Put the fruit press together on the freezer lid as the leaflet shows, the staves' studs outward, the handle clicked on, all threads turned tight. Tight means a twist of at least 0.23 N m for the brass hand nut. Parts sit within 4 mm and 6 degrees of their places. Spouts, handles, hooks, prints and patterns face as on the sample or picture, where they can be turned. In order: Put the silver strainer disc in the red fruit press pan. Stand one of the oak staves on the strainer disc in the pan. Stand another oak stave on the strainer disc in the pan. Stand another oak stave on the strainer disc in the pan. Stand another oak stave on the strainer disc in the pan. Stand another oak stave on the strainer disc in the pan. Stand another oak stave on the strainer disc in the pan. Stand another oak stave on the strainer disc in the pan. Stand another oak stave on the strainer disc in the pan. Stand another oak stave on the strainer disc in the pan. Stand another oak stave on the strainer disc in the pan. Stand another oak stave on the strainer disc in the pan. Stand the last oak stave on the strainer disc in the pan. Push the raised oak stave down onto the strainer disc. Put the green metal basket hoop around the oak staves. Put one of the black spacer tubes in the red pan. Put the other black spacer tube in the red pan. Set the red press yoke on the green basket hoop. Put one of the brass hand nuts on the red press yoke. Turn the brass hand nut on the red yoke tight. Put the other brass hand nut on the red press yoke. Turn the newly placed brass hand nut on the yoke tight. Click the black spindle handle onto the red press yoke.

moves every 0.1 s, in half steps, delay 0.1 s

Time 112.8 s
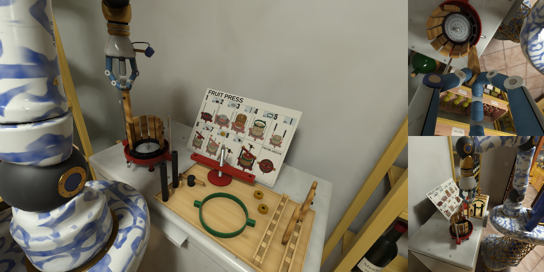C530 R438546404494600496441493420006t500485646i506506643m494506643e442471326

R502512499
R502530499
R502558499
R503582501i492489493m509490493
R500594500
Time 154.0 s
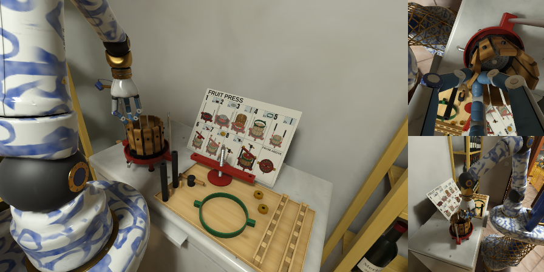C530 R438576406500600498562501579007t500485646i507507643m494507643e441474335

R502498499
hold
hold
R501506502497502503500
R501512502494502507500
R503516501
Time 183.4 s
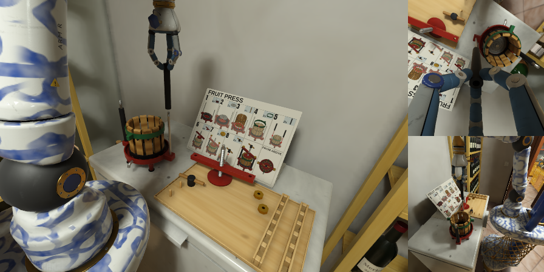C530 R473528406501600500420500561013t500486645i512507646m486508646e447472329

R501516497
R500516500
R500518500
R500522500
R500538500
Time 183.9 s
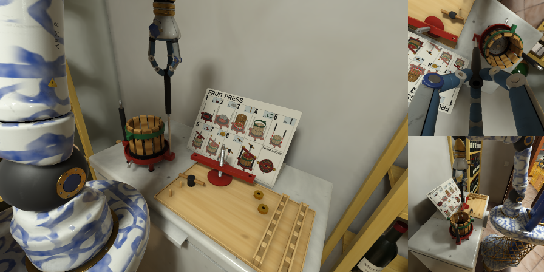C530 R473533406500600502420499561013t500486645i512507646m486508646e446472328

R500558500
R500574500
R500582500
R500588500
R500588500
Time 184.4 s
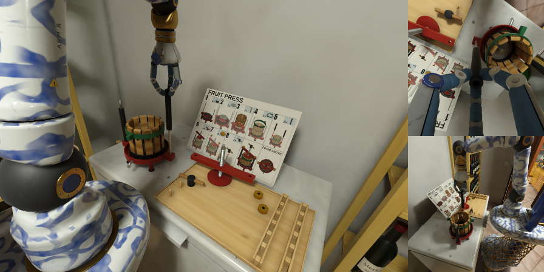C530 R473553406500600501420499561013t500486645i512507646m486508646e447472330

R500588500
R500584500
R500570500e500508523
R499554498
R499538498
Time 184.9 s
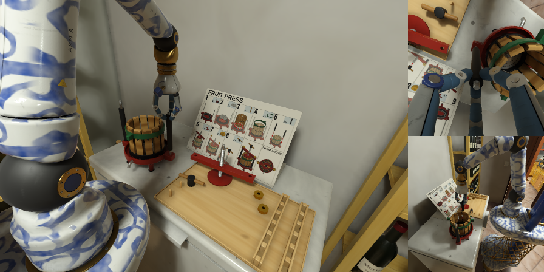C530 R473573406500600502420499560013t500486645i512507646m486508646e448474336

R502524499
R500510500
hold
R500500500
hold
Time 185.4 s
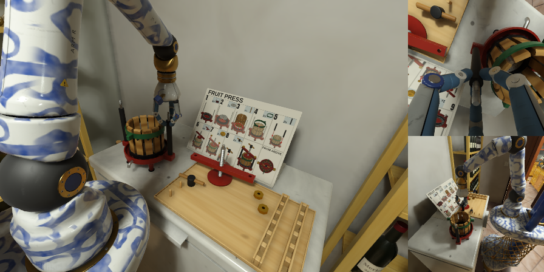C530 R473576406500600502420499560013t500486645i512507646m486508646e449475337

Ri480492489m520487487
hold
Rt500507497i490496495m511493494
Rt500501500i500499500m501500500
R500498500t500499500i501500500m500501500
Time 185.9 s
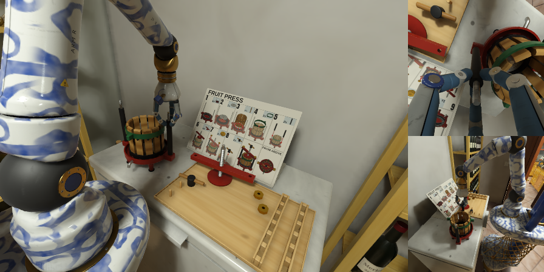C530 R473576406500600502420499560015t500485646i513508646m485508646e449475337

Rt500499500i501500500m499501500
Rt500498499i501501499m499501499
Rt500497499i502501499m498501499
Rt500491500i508505500m493504500
Rt500492501
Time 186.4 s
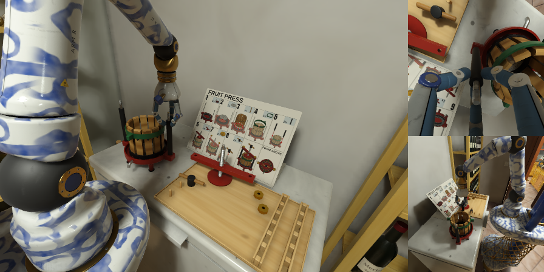C530 R473576406500600502420499560023t500480645i516510646m482510645e449475337

Rm495503501
hold
R500494500t500499500
R500482500
R499462498
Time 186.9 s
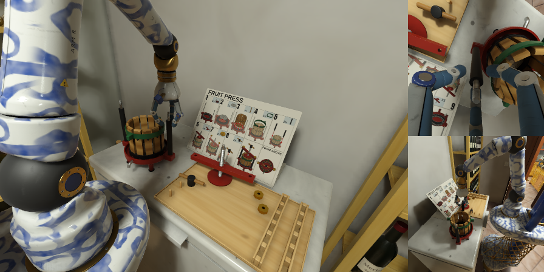C530 R473575406500600502420499560035t500475646i522513646m477513646e449475337

R499436498
R517426494500502500500
R544428486500506500500
R576458476498510501500
R601500467498512501500
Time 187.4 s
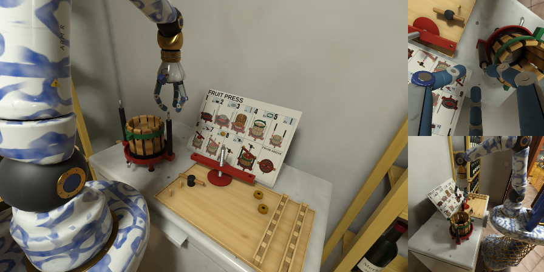C530 R481559403500600502423499564035t500475646i522513646m477513646e449473331

R614532462498514501500
R618542460500514500500
R620542462499514498500
R618542460499514498500
R601548467499514498500
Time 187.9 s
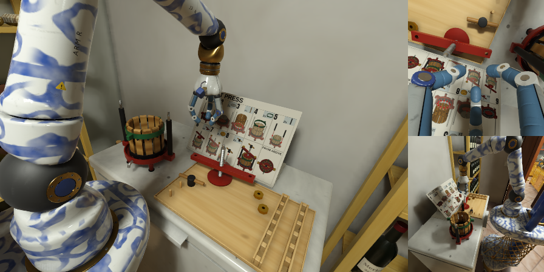C530 R512569393500600501432499573035t500474646i522513646m477513646e460477337

R574556475499510498500
R542552486
R516540496499502498500
R502524499
R498510501
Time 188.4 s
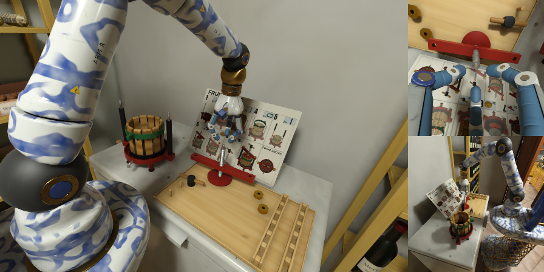C530 R523580389500600500435500576035t500474646i522513646m477513646e467481341

hold
R500500500
hold
R500508500
R500520500
R500536500
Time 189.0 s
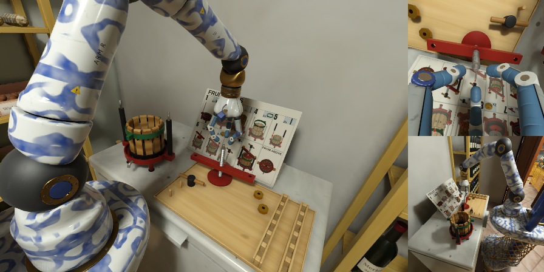C530 R523582389501600500435500576035t500474646i522513646m477513646e468482342

R500548500
R500550500t500504500i496498500m504498500
R500542500
R499528498i496497500m504498500
R500512500t500504500i496497500m504498500
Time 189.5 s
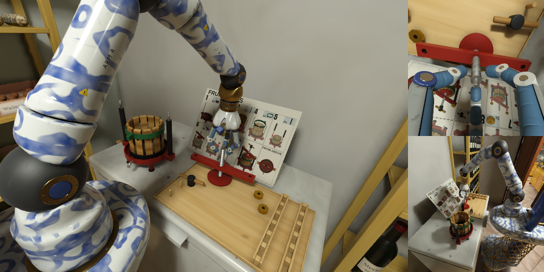C530 R523593389500600500435500576029t500478646i519512646m480511646e471485346

R500502500t500504500i496497500m504498500
Ri496498500m504498500
Rt500504500i496498500m504498500
Rt500504500i496498500m504498500
Rt500504500i496498500m504498500
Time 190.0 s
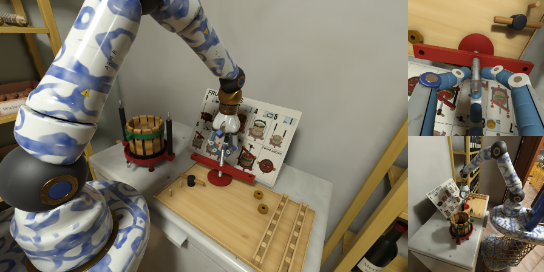C530 R523594389501600500435500576017t500483646i514508646m485508647e471485346

Rt500504500i496497500m504498500
Rt500499500i500500499m504497500
R500494500t500504498i493496496m506497497
R500484500t500514492i481489487m517490488
R502462499t500523487i471484479m527485479e485490493
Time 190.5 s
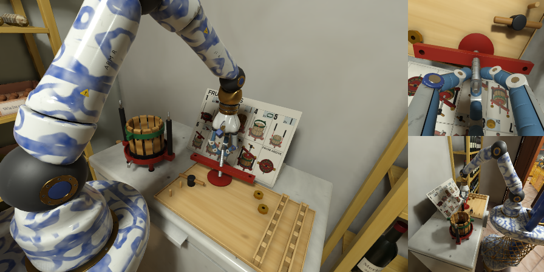C530 R523593389500600500435500576013t500485646i513507647m489507647e471484345

R502434499t500525485i470483476m528484476
R496406501t500525484i469482475m529483475
R495380504t500524485
R482372515500498500500m529483476
R463380533i470482476
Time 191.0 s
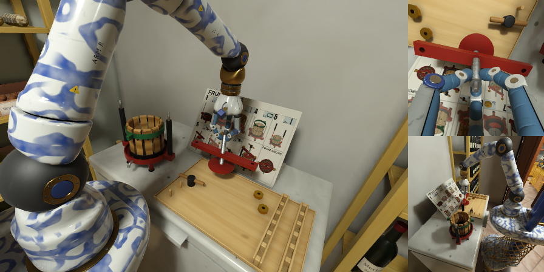C530 R522572389501600500435500576010t500486646i511507646m490506646e464479339

R440398552501496502500
R423420567
R414438577500496500500
R409446581500496500500
R408450579500496500500
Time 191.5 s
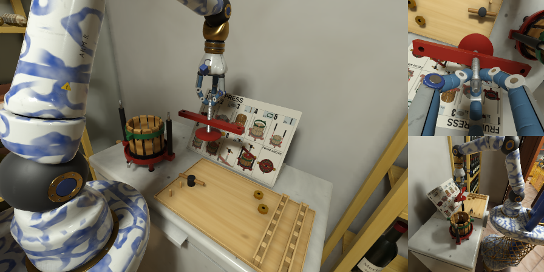C530 R504550406501600501433500574010t500487646i511507646m490506646e456477340

R404450574501496502500
R400450565501496502500
R394450553501496502500
R387450534501494502500i471481476m529484476
R384450509
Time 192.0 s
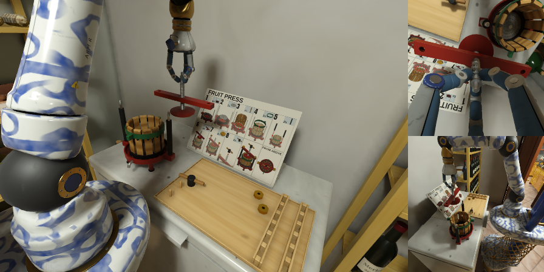C530 R478538424500600500430500572010t500487646i511507646m490506646e450479346

R383458484500496500500
R387476465500496500500
R405506463
R438538472
R471552485499498503500
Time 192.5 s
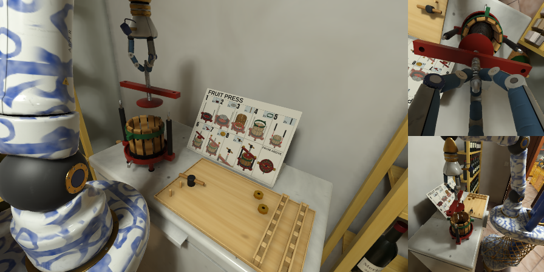C530 R449535418501600501428500569010t500486646i511507646m490506646e442474336

R492542495
R499520498
hold
hold
hold
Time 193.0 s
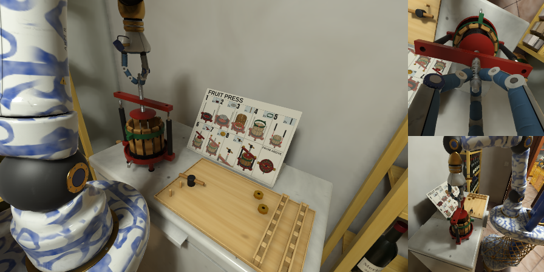C530 R447543417500600500427500569010t500486646i511507646m490506646e442474336

R501502502499494498500
R501508504499490498500
R501512504499492498500i472480476
R502512499499494498500
R499512498
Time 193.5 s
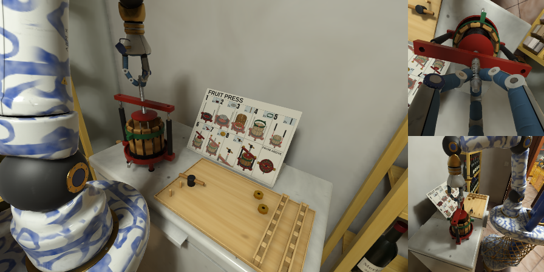C530 R448546418501600500424501565010t500486646i511507646m490506646e442474337

R499514498
R504522499
R506528498
R507534495
R506540498i470481475m529482476
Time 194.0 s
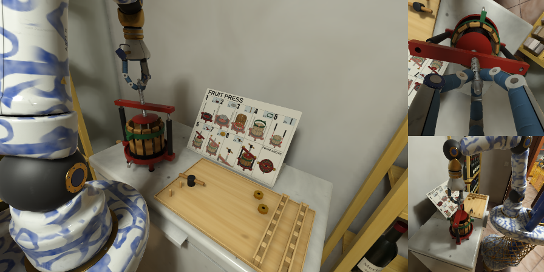C530 R447548418501600501423501564009t500488644i511508646m490507645e442474337

R506542498
hold
Rt500524485i470482477
hold
R501500502t500519489i477486483m523487483
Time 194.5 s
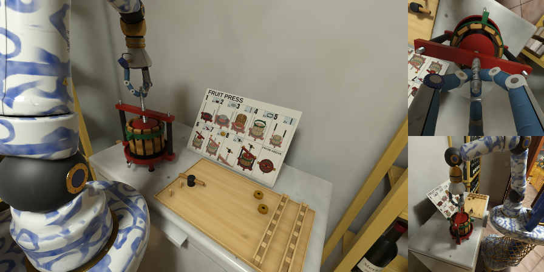C530 R448554418501600500423501564010t500487645i511507646m489506646e442475338

R500498500t500507497i491495496m509495496
Rt500499500i501500500m499500500
Rt500499500i501500500m499500500
Rt500498499i501501499m499501499
Rt500498499i501501499m499501499
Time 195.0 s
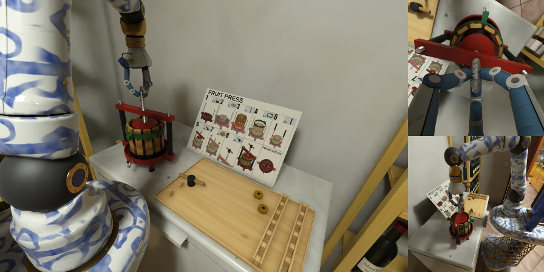C530 R447554418501600500423501564014t500484646i513508646m487507646e442475338

Rt500495500i505503500m494503500
Rt500489500i510505500m489506500
Rt500491501i509504501m491506501
hold
hold
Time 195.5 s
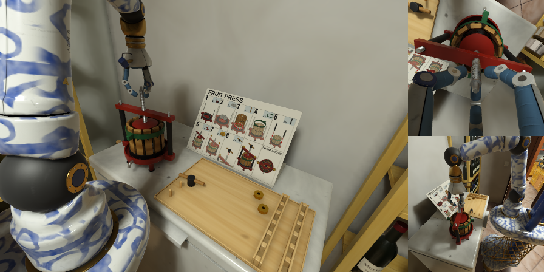C530 R447554418501600500423501564034t500474646i521513646m478512646e442475338

R500488500
R500472500m499500500
R499450498
R505434496t500497500i503501500m497501500
R527440486t500494500i505503500m495503500
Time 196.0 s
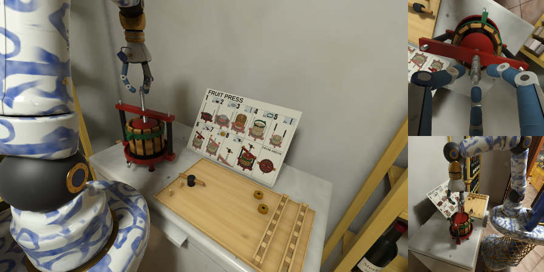C530 R447547418501600500423501564037t500473646i523513647m477513647e442474337

R553464476500498500500
R578506464500494500500
R595546456500494500500
R603566451500494500500
R603568451500494500500
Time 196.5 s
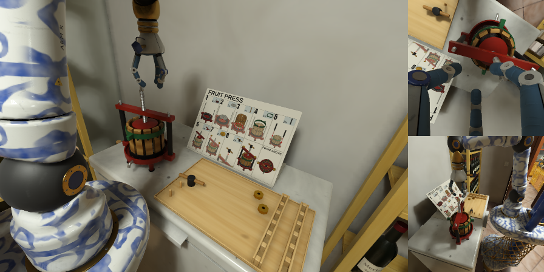C530 R465546410501600500421501561048t500468646i528516647m472516647e446472330

R601566451500494500500
R602566453500494500500
R601566451499494498500
R601566451499494498500e525508521
R601564451499494498500
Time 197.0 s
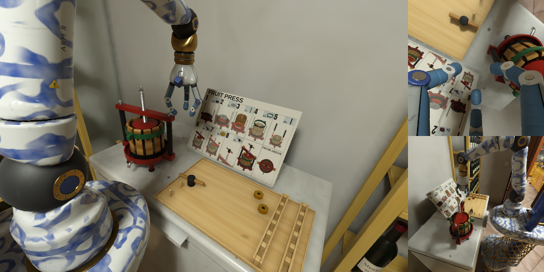C530 R493564396500600500418500557048t500468646i528516647m472516647e452474332

R602566453499492498500
R602566453500494500500
R602566453502494499500
R602566453501494497500
R602566453501494497500
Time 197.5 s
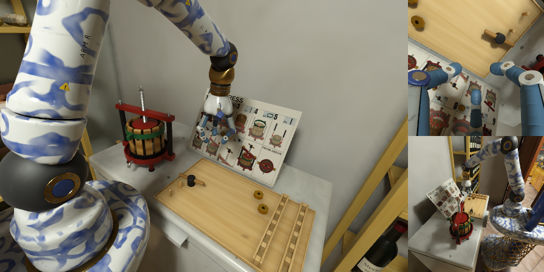C530 R520582384500600500414500551049t500468646i528516647m472516647e466480339

R603566451499494498500
R602566453499494498500
R600566454501494497500
R593566459502494499500
R573568466
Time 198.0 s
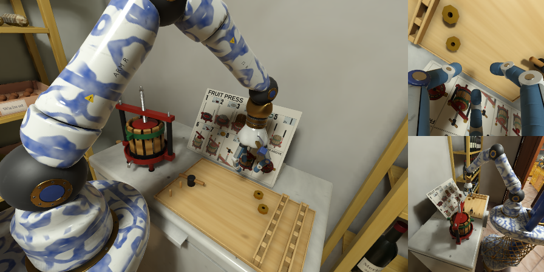C530 R546600370500600500411500546049t500468646i528516647m472516647e488493342

R546566481501498497500
R521550492
R506534500e511520513
R501516502
hold
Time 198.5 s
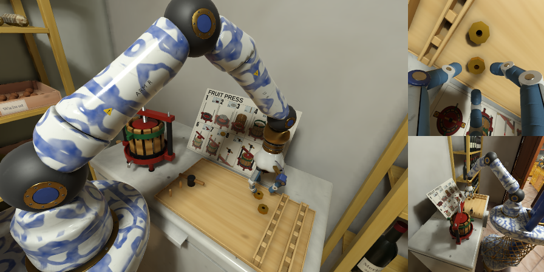C530 R555614366500600500411500545049t500468646i528516647m472516647e495500344

hold
hold
R499514498500502500500
R497528499498506501500t500502500i497498500m502498500
R497534499t500508500i493496500m507496500
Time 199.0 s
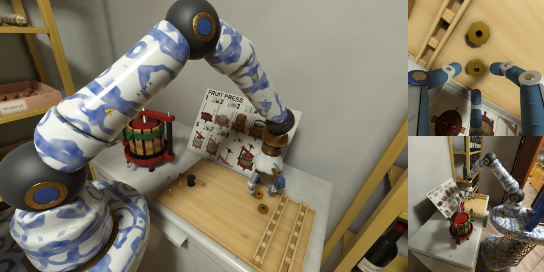C530 R555617366500600500412500547048t500468646i527516647m472516647e496502345

R500532500500502500500t500512500i490494500m510494500
R500520500t500512500i490494500m511494500
R500508500t500503499i495497498m505497498
Rt500509496i487492494m512493494
Rt500516492i478487487m521488487
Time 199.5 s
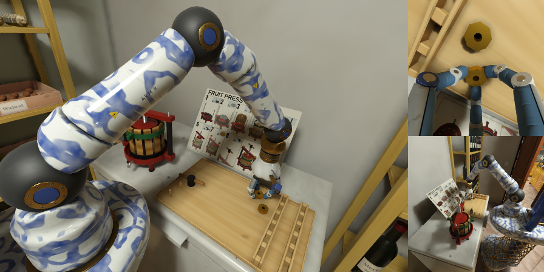C530 R555621366500600500412500547028t500478646i519511646m481511646e497504346

Rt500521490i474485484m525486485
Rt500520490
Ri476486485
Ri476485485
R500498500
R500488500
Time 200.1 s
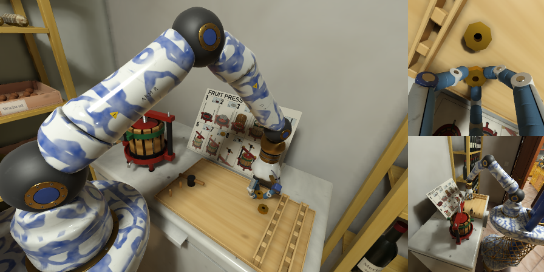C530 R555621366500600500412500547025t500479646i518511646m482510645e497504346

R500472500
R498448501
R494424502500498500500
R483402513500492500500
R465392526500484500500
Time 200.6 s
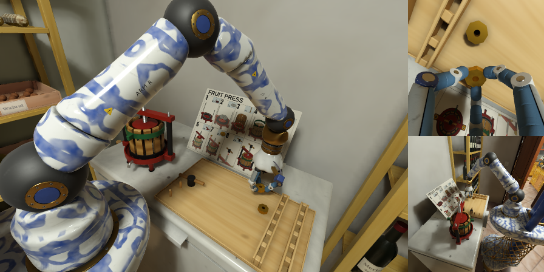C530 R554608367501600500411500546025t500479646i518511646m482511645e491496343

R440400544498474501500
R418418561498464501500
R409438570501458502500i477484485m523485486e437462502
R403448572501456502500
R399450574498454501500
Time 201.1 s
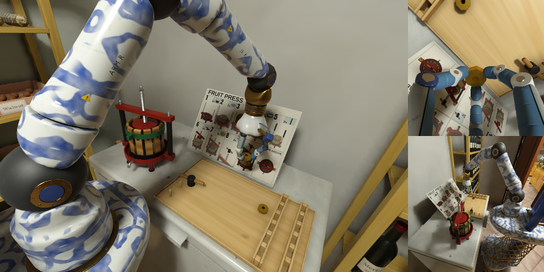C530 R535586381501600500402501519025t500479646i518510646m482510645e474484341

R402450575498454501500
R402452575501456502500
R403452572501456502500
R401450573501456502500
R401450573501456502500
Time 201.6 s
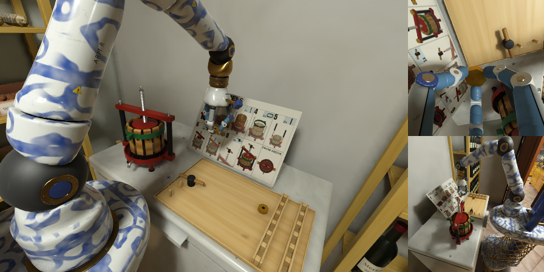C530 R509573401501600500403501477025t500479646i518510646m482510645e462479341

R401452573501456502500
R401450571500456500500
R397450566500454500500
R394450559501454502500
R390450550501454502500i477484484m522485486
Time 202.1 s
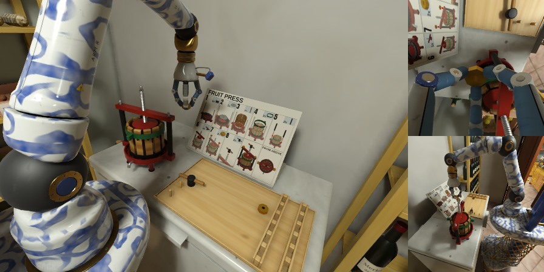C530 R482560420501600500420501440025t500479646i518510646m482510645e456479345

R386450543501456502500
R382452531500456500500
R380452521500456500500
R379454509501458502500
R377456501501458502500e462498501
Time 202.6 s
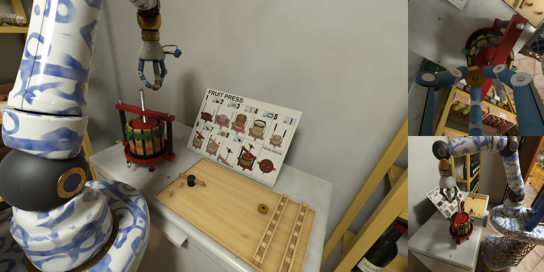C530 R451547429501600500451501413025t500478646i518510646m482510645e448479347

R379466496498460501500
R385482494498462501500
R415520495501472502500
R450550497501482502500t500522489i483486488m519483487
R478552500
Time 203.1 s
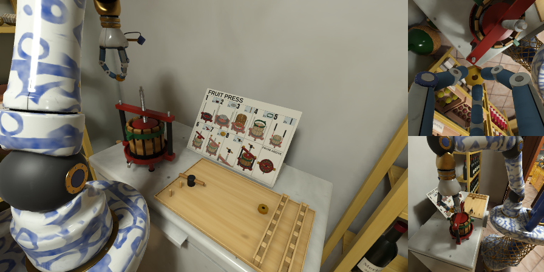C530 R423545428501600501481501402023t500478646i515508644m484512645e441480349

R494536500i482487488m517481487
R500516500
hold
hold
Rt500521489m517480487
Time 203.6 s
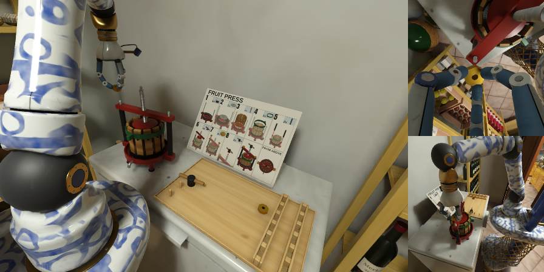C530 R421551428500600500483500401023t500478646i515508645m484511645e441480350

R502500499499500498500
R500510500495500491500
R499522503488500485500i483488489m516480487
R499534503484500480500
R499540503483500478500
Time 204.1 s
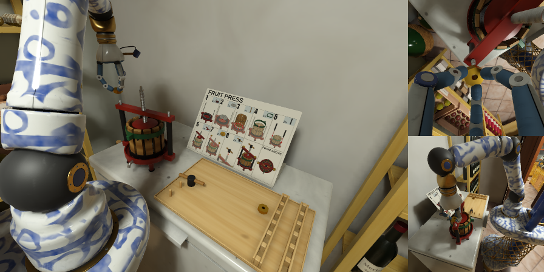C530 R421556429509599493483495402023t500478646i515508645m483510645e439484355

R498534501490500485500
R498526501495500493500
R501518497
R502516499i485488490m516479487
R500516500
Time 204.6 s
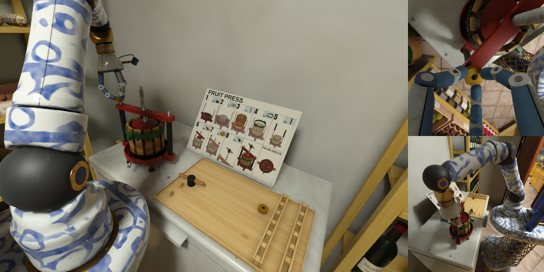C530 R422563428516598488482491402023t500477646i514508645m483510645e437487360

R500516500
hold
Rt500523488i486489491
hold
R500504500
R500504500503502501500t500522488i488490492m516480487
R500504500507518502500t500522489i489490493m515481488
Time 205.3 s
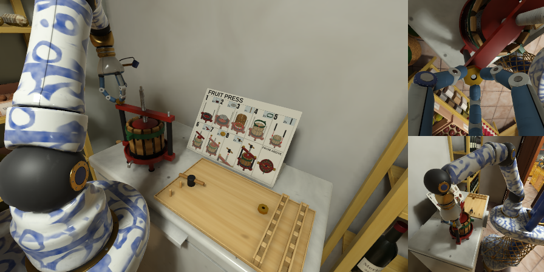C530 R422564428517598488482491402023t500477646i514507644m482509645e437487360

R500504500512540504500t500521490i490491494m514481489
R503502501517572506500i491491495m514482489
R503502501523598511500t500520490i492491495
R505502502524612512500t500522489m514483489
R505502502519614512500t500523488i493491496
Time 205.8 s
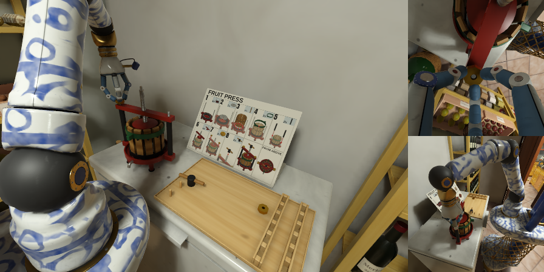C530 R421564428506600495431501428023t500478646i514507644m482508646e438482354

R506504504512616508500t500511496i485493492m518493490
R505506502503620503500t500511495i484492491m518494491e481494490
R505506502500620500500i483492490m519493490
R503506501500618500500
R504506499500618500500
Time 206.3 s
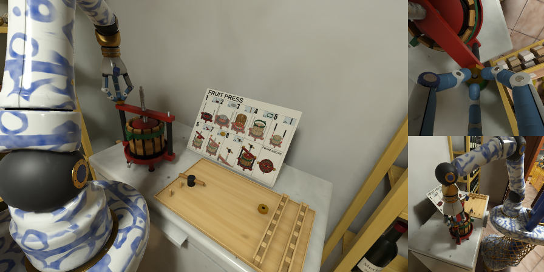C530 R421564429500600500403500525019t500483644i515508644m483507645e434481351

R504506499500620500500
R504508499500620500500
R504508499500618500500
R501508497498618501500
R501508497497620499500
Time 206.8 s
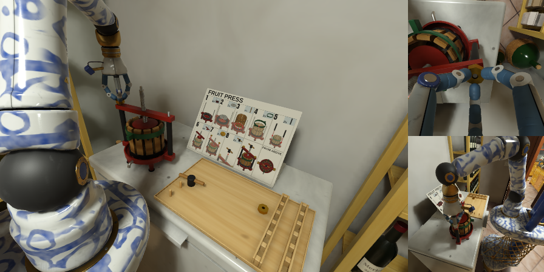C530 R422564429500600502475498597019t500484644i516508644m483508645e430481350

R501508497498620501500
R501508497498620501500e476504498
R500508496498620501500
R499508496498618501500
R499508496498618501500
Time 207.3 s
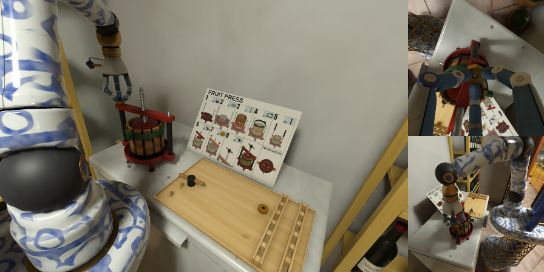C530 R422564429500600501574499567019t500484644i516508644m483508645e425481349

R499508496498618501500
R497508497500620500500
R497508497500618500500
R497508499498618501500
R497508499499612503500e473510502
